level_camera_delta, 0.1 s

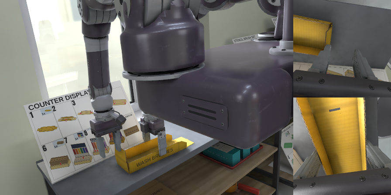R -19 467 869, -1 100 1, 56 1 -83, 94. L -172 409 768, 0 100 -1, -83 -1 -56, 50. Base. Camera 502, -3 29 96, 99 11 0

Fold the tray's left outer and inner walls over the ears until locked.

R500500500500500500500 L514504510500500500501 B500500500
